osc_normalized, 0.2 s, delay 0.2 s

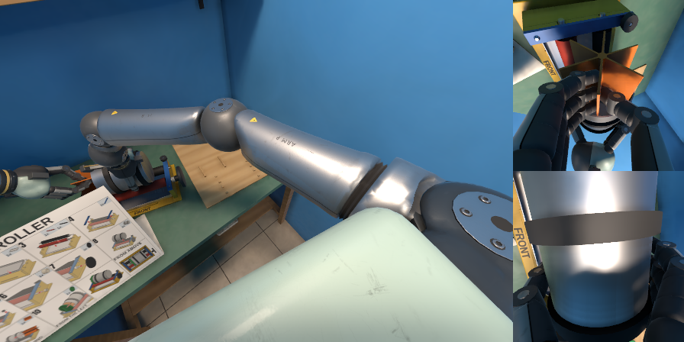R 682 198 972, 50 18 -85, 87 -5 50, 113, tips 0 -67 146, 23 64 147, 0 64 147, -23 71 147. L 670 329 1005, 32 -50 -80, 90 -10 42, 0, tips 0 9 144, 23 -7 146, 0 -6 146, -23 -6 146. Base. Head -27 54. Camera 122 -29 1518, 53 -27 -81, -45 -89 0

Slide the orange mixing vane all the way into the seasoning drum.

[0.000, 0.000, 0.000, 0.000, 0.000, 0.000, -0.56, 0.000, 0.000, 0.000, 0.000, 0.000, 0.000, 0.000, 0.000, 0.000, 0.000, 0.000, 0.000, 0.000, 0.000, 0.000, 0.000, 0.000, 0.000, 1.00, 0.000, 0.000, 0.000, 0.000, 0.000, 0.000, 0.000, 0.000, 0.000, 0.000, 0.000, 0.000, 0.000, 0.000, 0.000, 0.000, 0.000]
